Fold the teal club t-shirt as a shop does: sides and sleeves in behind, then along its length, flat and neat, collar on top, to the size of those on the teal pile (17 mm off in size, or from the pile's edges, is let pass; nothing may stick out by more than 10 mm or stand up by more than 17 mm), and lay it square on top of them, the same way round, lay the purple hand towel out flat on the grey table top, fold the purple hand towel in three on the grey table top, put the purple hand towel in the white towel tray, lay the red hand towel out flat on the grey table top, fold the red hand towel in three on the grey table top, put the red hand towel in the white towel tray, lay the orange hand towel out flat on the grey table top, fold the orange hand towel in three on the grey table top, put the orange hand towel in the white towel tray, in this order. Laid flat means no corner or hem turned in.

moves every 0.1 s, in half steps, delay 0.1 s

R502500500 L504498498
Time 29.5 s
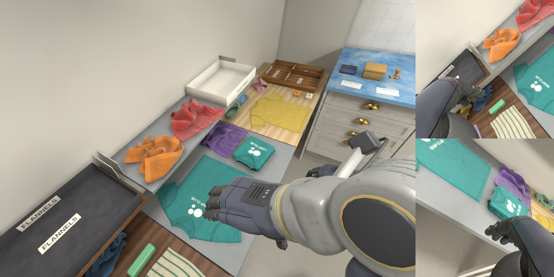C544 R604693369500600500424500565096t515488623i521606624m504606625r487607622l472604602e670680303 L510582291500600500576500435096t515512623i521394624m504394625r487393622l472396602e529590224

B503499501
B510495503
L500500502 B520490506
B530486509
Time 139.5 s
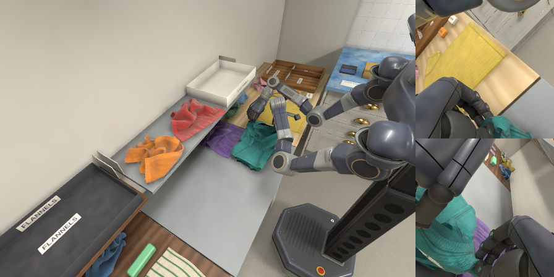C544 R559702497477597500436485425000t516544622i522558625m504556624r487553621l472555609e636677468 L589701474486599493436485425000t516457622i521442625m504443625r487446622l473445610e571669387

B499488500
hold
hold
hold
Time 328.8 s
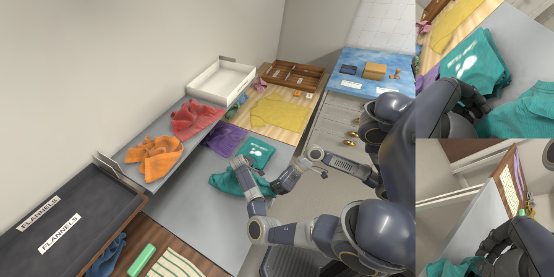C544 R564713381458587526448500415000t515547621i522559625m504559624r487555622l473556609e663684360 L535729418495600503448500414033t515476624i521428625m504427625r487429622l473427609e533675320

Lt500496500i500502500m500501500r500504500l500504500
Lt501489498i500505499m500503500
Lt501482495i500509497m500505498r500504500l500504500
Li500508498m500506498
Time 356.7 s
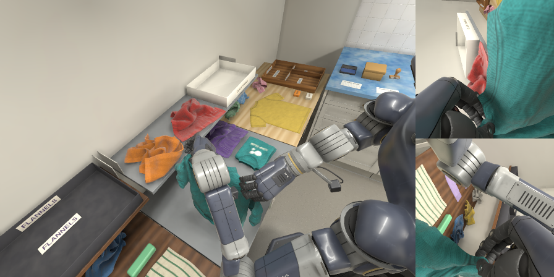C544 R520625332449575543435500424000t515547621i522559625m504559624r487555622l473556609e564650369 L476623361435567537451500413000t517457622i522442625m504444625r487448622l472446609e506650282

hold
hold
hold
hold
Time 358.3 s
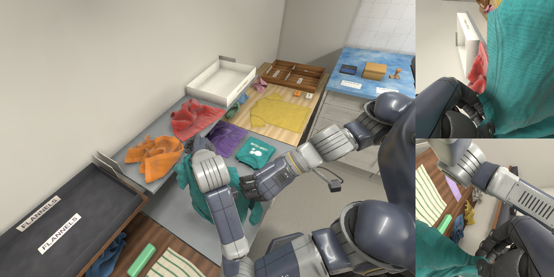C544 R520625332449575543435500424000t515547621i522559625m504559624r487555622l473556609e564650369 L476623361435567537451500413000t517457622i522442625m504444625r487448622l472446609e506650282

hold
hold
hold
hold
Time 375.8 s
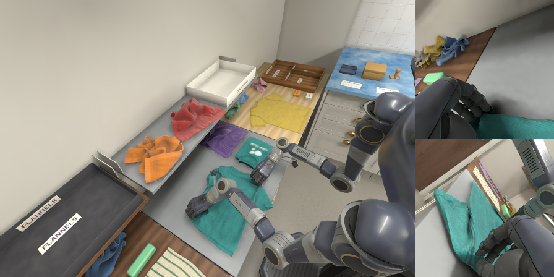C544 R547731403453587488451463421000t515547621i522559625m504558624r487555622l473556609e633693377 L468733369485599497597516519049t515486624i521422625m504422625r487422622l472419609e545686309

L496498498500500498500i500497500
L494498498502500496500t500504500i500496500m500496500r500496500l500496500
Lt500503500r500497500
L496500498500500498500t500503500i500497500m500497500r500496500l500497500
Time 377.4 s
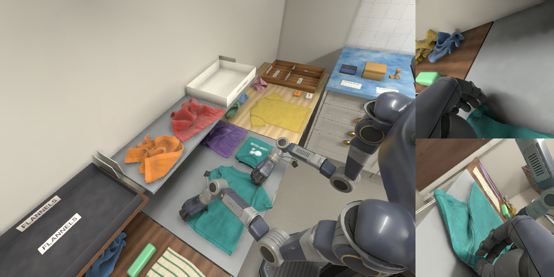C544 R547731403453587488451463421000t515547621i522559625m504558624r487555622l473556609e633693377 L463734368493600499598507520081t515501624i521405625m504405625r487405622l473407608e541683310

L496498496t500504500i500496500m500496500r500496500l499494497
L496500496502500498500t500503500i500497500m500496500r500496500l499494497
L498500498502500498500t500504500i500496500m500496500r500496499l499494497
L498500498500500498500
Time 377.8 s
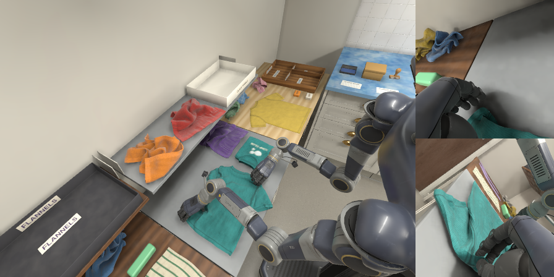C544 R547731403453587488451463421000t515547621i522559625m504558624r487555622l473556609e633693377 L462734367496600499598504520093t515507624i521399625m503400625r487399622l473403606e540683311

L500498498500500498500r500498500
hold
hold
hold
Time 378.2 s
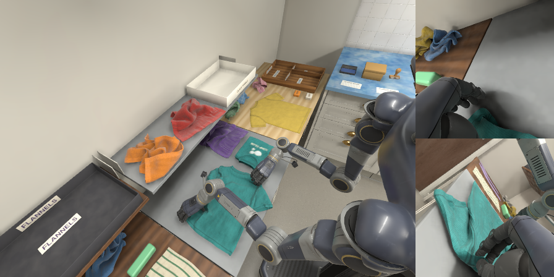C544 R547731403453587488451463421000t515547621i522559625m504558624r487555622l473556609e633693377 L461734367497600499598503520095t515508624i521398625m503399625r487397622l473402605e539682311

hold
L502480500t500497501i500502501m501502501r500507500l500502501
L502462500t500492502i500505501m501503500
L500462498t500497500i500503500m500501500
L500472498500498500500t500496501i500502500m500501500
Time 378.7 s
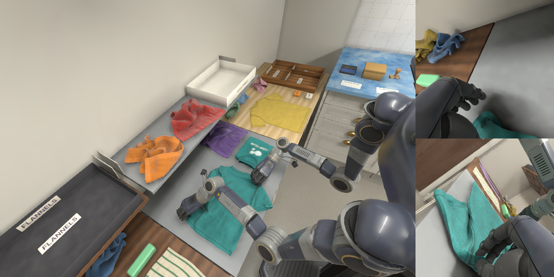C544 R547731403453587488451463421000t515547621i522559625m504558624r487555622l473556609e633693377 L461728367497600499598503520086t515503626i521402626m504401625r487404622l473404607e539682311

L500486498500496500500t500502499i500500499m500504500r500502500l499500500
L500496496500492500500t500499499i500503500m500505500r500504500l499502501
L500498492500490498500t500500499i500503500m500505500
L500498490500490498500t500495499i500504500m500505500r500504500l500503501
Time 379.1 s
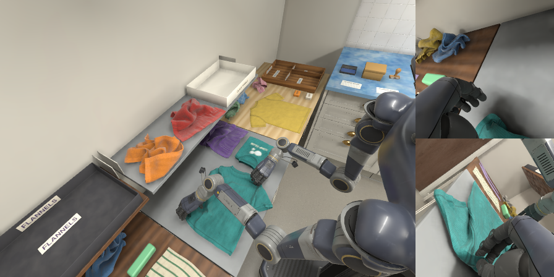C544 R547731403453587488451463421000t515547621i522559625m504558624r487555622l473556609e633693377 L461726367497600499597503525083t515502625i521404626m504405625r487407622l472406608e538682312

L498500488500490500500t500496500i500504500m500505500r500504500
L496500486500490500500t500496500i500507500m500505500r500505500l500503501
L496500484500490498500t500495500i500504500m500505500l500503501
L496500482500490498500i500503500m500505500r500505500l500505501
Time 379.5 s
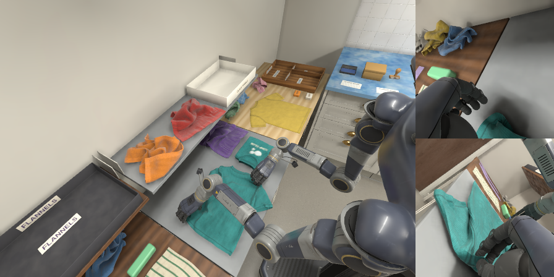C544 R547731403453587488451463421000t515547621i522559625m504558624r487555622l473556609e633693377 L460726364498600499595502532071t515497625i521411626m504412625r488412622l472410609e538681312

L496500482502490500500t500496500i500503500m500505500
L494500482502490500500t500496500i500504500m500505500r500505500l500505500
L494500482500490500500t500496500m500505500
L496500482500490500500t500496500i500504500m500505500r500505500l500504500
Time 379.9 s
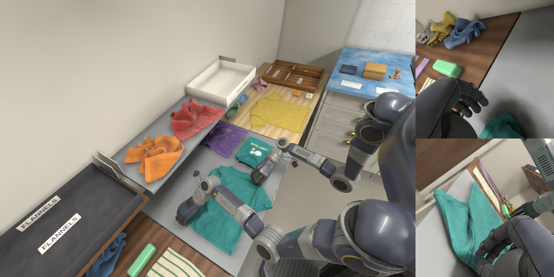C544 R547731403453587488451463421000t515547621i522559625m504558624r487555622l473556609e633693377 L459727360499600500592501540061t515492624i521415626m504418625r488418622l472417609e537681312

L496500484500490498500t500496500i500504500m500504500l500503500
L496500486500490498500t500492500i500508500m500505500r500505500l500504500
L498500488500490500500t500495500i500504500r500504500l500504500
L500502488500490500500t500496500i500505500m500505500r500505500l500504500
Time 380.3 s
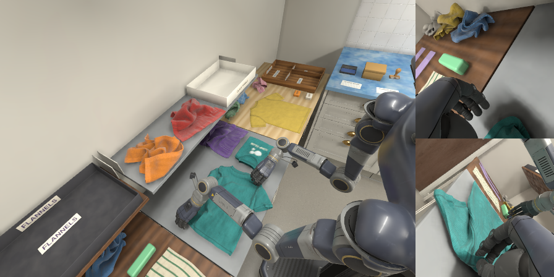C544 R547731403453587488451463421000t515547621i522559625m504558624r487555622l473556609e633693377 L458727357499600500589501547048t515485625i521422626m504424625r488423622l472421609e537680312

L500502492500490500500t500496500i500506500m500504500r500504500l500504500
L500504494500490500500t500496500
L500508498t500495500
L500514498t500497500i500503500m500501500
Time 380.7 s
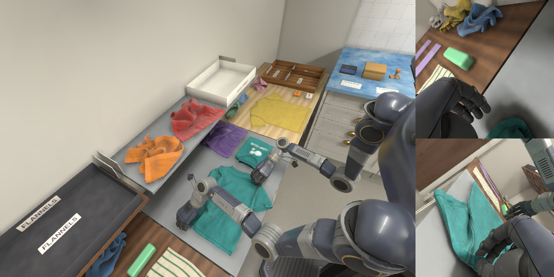C544 R547731403453587488451463421000t515547621i522559625m504558624r487555622l473556609e633693377 L457729356500600500585500552038t515480625i521428626m504428625r488427622l472425609e536680313

L500522498t500492499i500505499m500502500
L502528498t500499500i500500499m499500500
L502524500i500498500m500499500
L502516500
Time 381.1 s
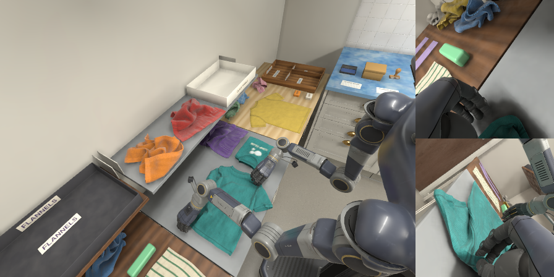C544 R547731403453587488451463421000t515547621i522559625m504558624r487555622l473556609e633693377 L457734356500600500585500552034t515478624i521429625m504428625r488427622l472425609e536680313

L502506500
hold
Lt501500500r500503500l500503500
Lt501495499i500503499m500501499r500506500l500506500
Lt500497500i500504500m500503500r500503500l500502500
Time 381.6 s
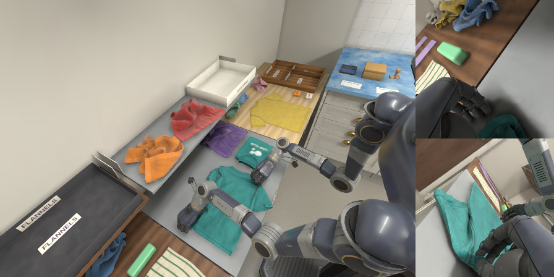C544 R547731403453587488451463421000t515547621i522559625m504558624r487555622l473556609e633693377 L457735356500600500585500552034t515477624i521428625m504428625r488430622l472428609e536680314

Lt500497500i500502500m500501500r500503500l500503500
Lt501492499i500504500m500502500r500502500l500502500
Lt500499500i500501500m499500500
Lt501495499i500504499m500502500r500503500l500503500
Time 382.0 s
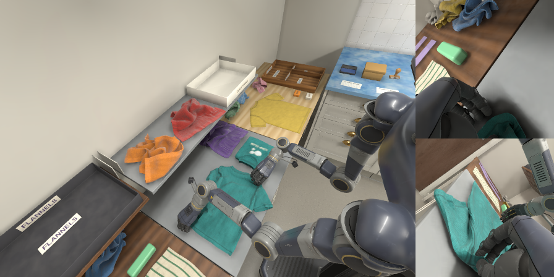C544 R547731403453587488451463421000t515547621i522559625m504558624r487555622l473556609e633693377 L457735356500600500585500552026t515472624i521433625m504430625r488433622l472431609e536680314

Lt501490498i500506499m500504500r500503500l500504500
Lt501485496i500509498m500505499
Lt501487496i500507498m500505498r500502500
Lt500492498i500506499m500505499r500503500l501503500
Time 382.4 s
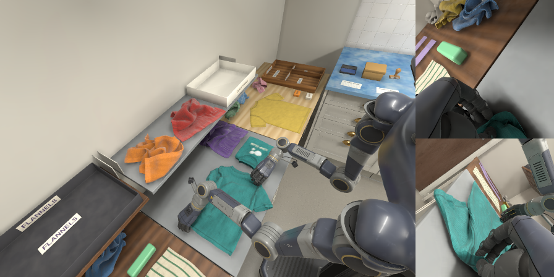C544 R547731403453587488451463421000t515547621i522559625m504558624r487555622l473556609e633693377 L457735356500600500585500552006t516459620i521441623m504435624r488436622l472435609e536680314

Lt500496499r500503500
Lt500497499m500503500r500503500l500503500
Lt500495499i499504499m500503500r500503500l500503500
Lr500503500
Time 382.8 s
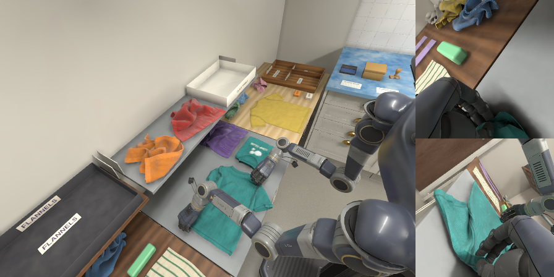C544 R547731403453587488451463421000t515547621i522559625m504558624r487555622l473556609e633693377 L457735356500600500585500552001t516457620i521442624m504439624r488440622l472438609e536680314

Lt500495499i500505499m500502500l500502500
Lt501494498i500506498m500502500r500502500l500502500
Li500507498m500502500r500502500l500502500
Lt501494498m500502500r500502500l500502500
Lt501493498i500507498
Li500508498m500502500r500502500l500502500
Lt501492497
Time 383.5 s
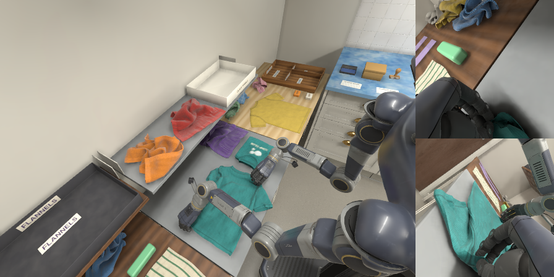C544 R547731403453587488451463421000t515547621i522559625m504558624r487555622l473556609e633693377 L457735356500600500585500552000t516456621i521443625m504444624r488446622l472444609e536680314

Li499509497m500503499r500502500l500502500
Lt501491497i499509497
hold
Lr500501500l500501500
Li499510497m500502500
Lt501491496r500501500
Lt501490496l500501500
Li499510496m500503499r500501500
hold
Li499511496r500501500l500501500
hold
L502498498
L500486498
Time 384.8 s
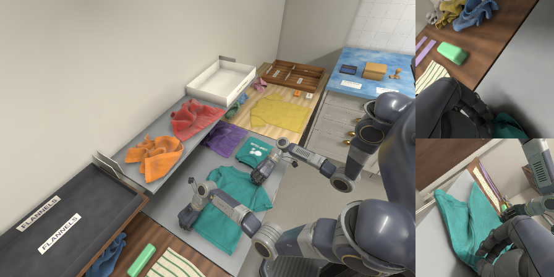C544 R547731403453587488451463421000t515547621i522559625m504558624r487555622l473556609e633693377 L457735356500600500585500552000t515456622i520443625m504445624r488448622l472447610e536680314

L498470498t502489496
L498462500
L498466500
L496470500i500511496r500501500
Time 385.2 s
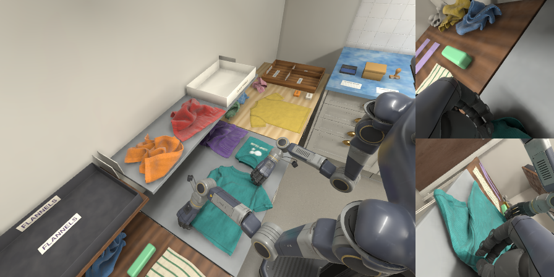C544 R547731403453587488451463421000t515547621i522559625m504558624r487555622l473556609e633693377 L457728356500600500585500552000t515455622i520443625m504446624r488448622l472447610e536679314

L494476498
L494480500498504504500
L494484500496506508500
L494486502496508510500m501503499l501501500
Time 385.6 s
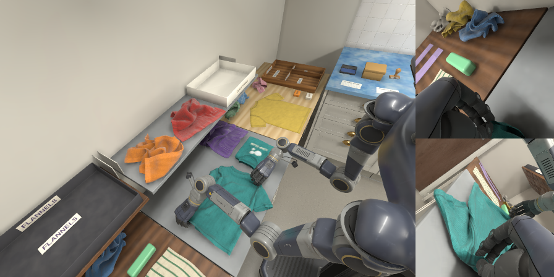C544 R547731403453587488451463421000t515547621i522559625m504558624r487555622l473556609e633693377 L455724356497600498587504550000t515455622i521444625m504446624r488449622l472447610e535679313

L492486502496510510500e494498492
L488486504494510510500e492496494
L486490504496508510500t502490496
L484492504496508510500
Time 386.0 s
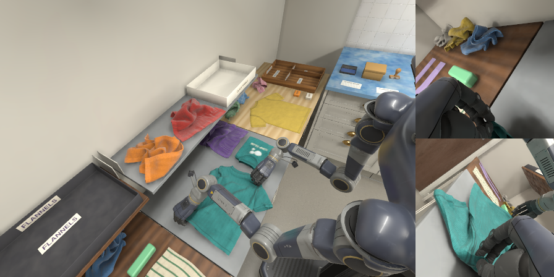C544 R547731403453587488451463421000t515547621i522559625m504558624r487555622l473556609e633693377 L452721357489599495589512544000t514454622i521445625m505446624r488449622l473448610e535679312

L484492504496510510500i499509497
L482492504496510510500t503490496
L482496504496508510500
Li499508497r500501500
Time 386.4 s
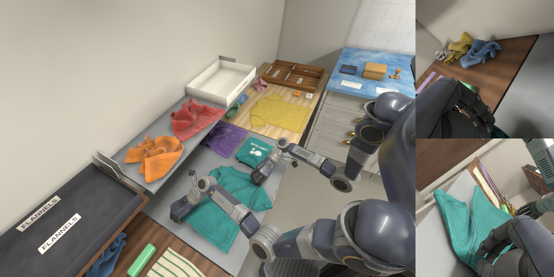C544 R547731403453587488451463421000t515547621i522559625m504558624r487555622l473556609e633693377 L447720358481598493591520536000t514454622i521446625m505446624r488449622l473448609e534679312

L498498500498502502500t503489496
hold
Ll500501500
Li499510496m500504498
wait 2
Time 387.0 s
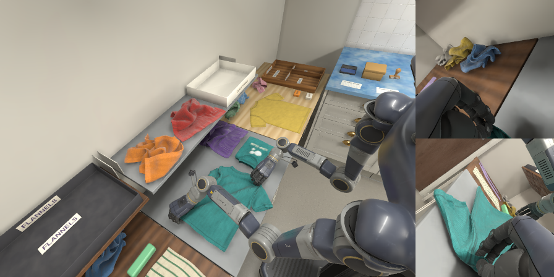C544 R547731403453587488451463421000t515547621i522559625m504558624r487555622l473556609e633693377 L447720358481598492591521536000t513454622i521446625m504445624r488450622l473449609e534678312

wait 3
L502508498500508500500
R502502500t502508497i498490497 L504516496500516502500
Rt501503499i499493498m500499500r500501500l500502500 L504518494500518502500
Rt500493502i499499500m500502501r500506500l500506500 L502514496500518502500
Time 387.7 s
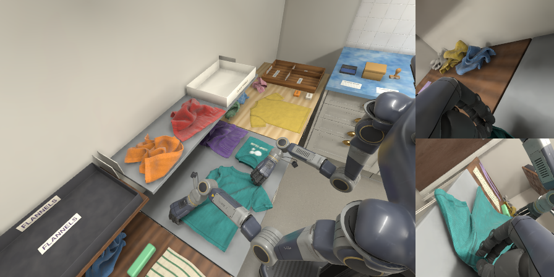C544 R547732403453587488451463421000t515546621i521559625m504558624r487555622l473557609e633693377 L447723358479598494594522527000t513454622i521446625m504445624r488450622l473449609e536681309

Rt500485503i500504500m500505501r500508499l500507500 L502514496500518502500
R502500500t500486503m500503501l500506500 L502516496500518502500
Rt500486501i500508500m500506500r500507500l500508500 L502514498500518502500
R502500500t500495500i500503500m500502500r500503500l500504500 L504512496500518502500
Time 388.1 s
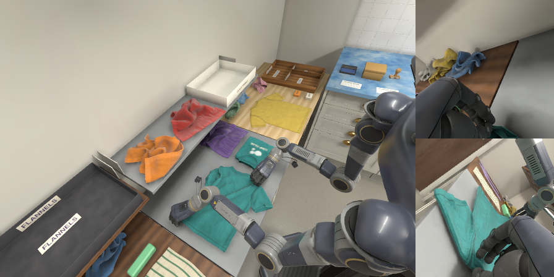C544 R547732403453587488451463421020t515529624i521564625m504564625r487564621l472567609e633693377 L447727358477597497597523512000t513454622i521446625m504445624r488450622l473449609e539683305

R502500500t500493500i500506500m500506500r500507500l500507500 L502512496500518502500
R502498500t500497500i500503500m500504500r500504500l500503500 L502512496500518502500
R504490502504502498500t500495500i500505500m500505500r500505500l500505500 L502510498502516502500
R504480502508504496500 L504510498502516502500
